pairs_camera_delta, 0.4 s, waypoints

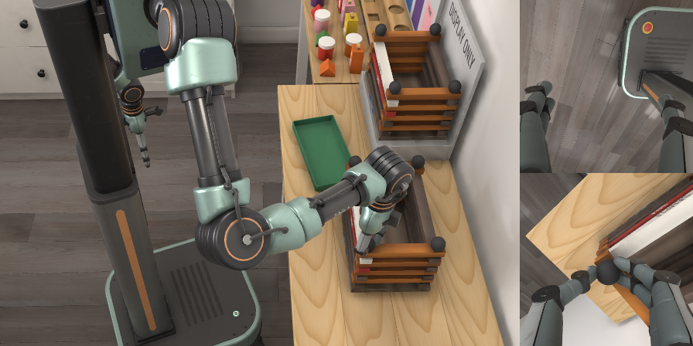R 223 147 1265, -1 64 77, 53 -65 55, 18, tips 0 -17 145, 12 17 146, -12 18 146. L -358 -85 1843, -1 64 77, 36 72 -59, 126, tips 0 75 145, 12 -74 147, -12 -74 147. Base. Camera 2044, 1 -64 -77

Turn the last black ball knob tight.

R: position x=-1 y=-1 z=+1 rotation rx=-0.8 ry=+32.9 rz=+39.1 grip=-15 thumb thumb_x=+0 thumb_y=+28 thumb_z=-15 index index_x=+0 index_y=-21 index_z=-9 middle middle_x=+0 middle_y=-23 middle_z=-9 | L: position x=+0 y=+0 z=+0 | base forward=+0 left=+0 turn_left=+0.0
